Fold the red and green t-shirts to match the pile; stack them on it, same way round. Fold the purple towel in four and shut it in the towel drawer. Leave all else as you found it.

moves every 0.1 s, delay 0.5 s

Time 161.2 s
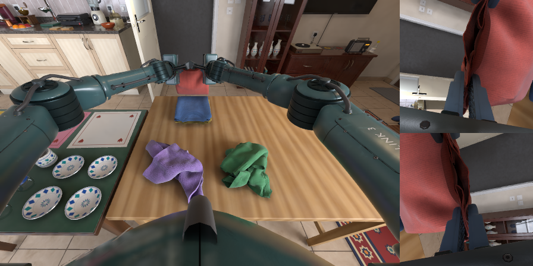C545 R506573425476530592500405531007e559546311 L480573425525530592500595469008e429546310 E500545

R500510487499500501500 L500509487499500499500
R501509487 L500509486
R500509486498500500500 L500509486498500500500
R501510486 L500510486
R501509487498500500500 L501509487499500500500
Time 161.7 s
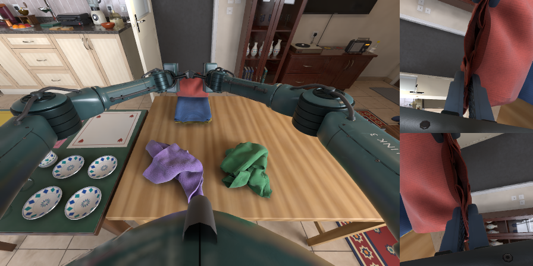C545 R506580419476530592500405531007e565550310 L480580420525530592500595469008e423551308 E500545

R501510487498500500500 L501510487498500500500
R500510486498500500500e508500499 L501510486
R501511486498500500500 L500511486498500500500
R500511486498500500500 L500511487497500500500
R501512486497500500500 L501511487e493498497
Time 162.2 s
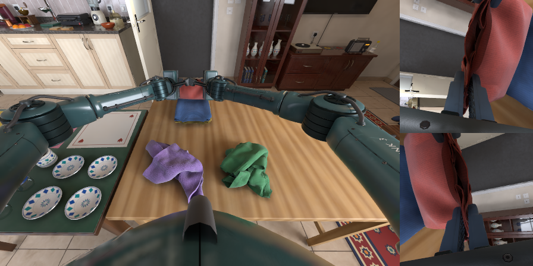C545 R506584412476533592501406534007e571553309 L480584412525532591500594467008e418554306 E500545

R501511486497500500500 L501511486498500500500e493499497
R501512488 L501511487498500500500e495505497
R501512488498500500500 L501512488497500500500
R501512489497500500500 L501513489497500500500
R501512488497500500500 L500512489498500500500
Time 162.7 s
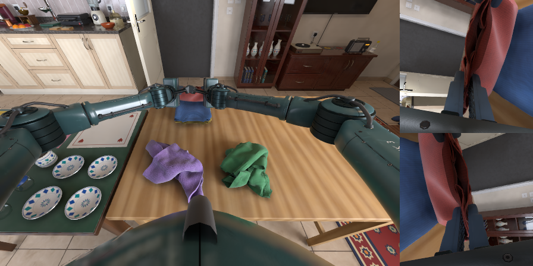C545 R506589405477536590501407537007e575553309 L480589406525536590500593463008e414556304 E500545

R501513488498500500500 L501512488498500500500
R501513488498500500500 L501512488498500500500
R500513489497500500500 L501513488497500500500
R500514489496500500500 L500514489496500500500
R500515488496500500500 L501515488496500500500
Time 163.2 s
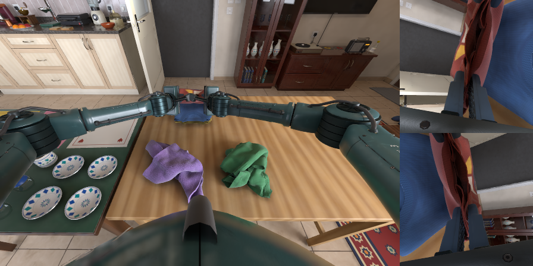C545 R507596398477541588501409542007e579556307 L481596398525540588500591458008e411558302 E500545

R501514488497500499500 L501515489497500500500
R501513491498500499500 L500513491497500500500
R501511493498500500500 L500511493
R501510493 L501510493
R500509494499500500500 L501510493499500500500
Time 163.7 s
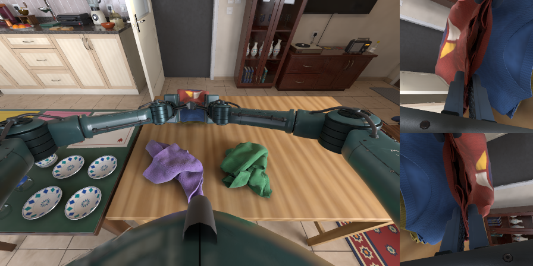C545 R507603392477545586501411546007e581559306 L481603393525545586500589454008e410560301 E500545

R500506496499500500500
L500502499
hold
hold
hold
